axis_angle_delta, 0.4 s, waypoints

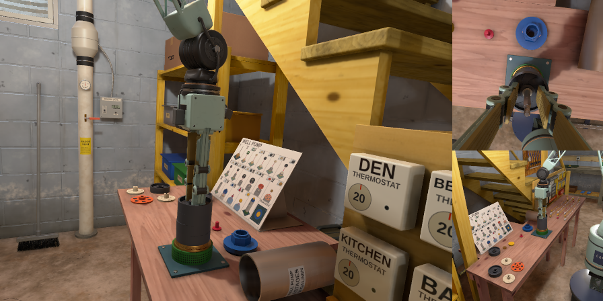R 175 -506 168, 0 0 -100, -100 0 0, 38. Camera -472 -287 386, 90 -41 -15, -40 -91 7

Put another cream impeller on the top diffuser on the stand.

position: 2.0 -5.2 2.4
